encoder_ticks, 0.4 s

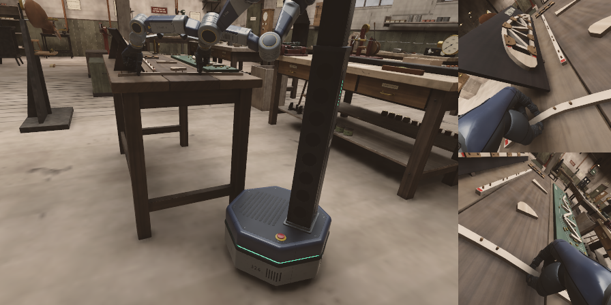R joints -68 44 61 77 -68 -78 57, 521 -54 876, 0 0 -100, 69 -73 0, 1, tips 16 35 124, 18 58 126, 6 44 70, -10 40 62, -21 40 56. L joints -11 59 46 38 -14 -59 -43, 715 185 876, 0 0 -100, -93 36 0, 1, tips 16 -34 124, 21 -57 126, 6 -43 71, -10 -41 63, -21 -39 57. Torso joints 624. Base. Camera -303 1139 1067, 43 -81 -40, -87 -48 5
1270,2546,2738,2919,1272,1159,2692,1,16,35,124,18,58,126,6,44,70,-10,40,62,-21,40,56,1922,2723,2571,2480,1893,1379,1553,1,16,-34,124,21,-57,126,6,-43,71,-10,-41,63,-21,-39,57,624,0,0,2048

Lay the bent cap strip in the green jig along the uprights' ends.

1271,2559,2729,2937,1269,1141,2671,0,17,56,116,20,36,116,6,44,66,-10,41,58,-21,40,53,1914,2728,2567,2508,1892,1348,1559,0,18,-54,116,20,-37,116,6,-43,67,-10,-40,59,-21,-39,54,624,0,0,2048
